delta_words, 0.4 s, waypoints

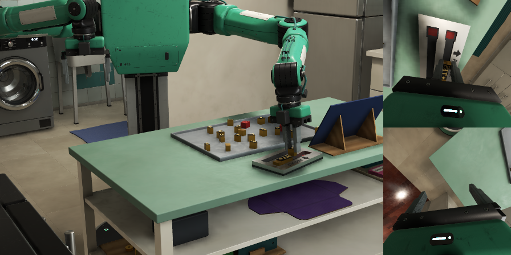R -319 351 1695, 0 100 0, 99 0 12, 110. L 278 539 1570, 9 99 -9, 69 -13 -71, 20. Base. Camera 1450, -1 29 96, 100 2 0

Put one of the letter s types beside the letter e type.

L left 1 down 4 tipaway 0 close 20 B500500500
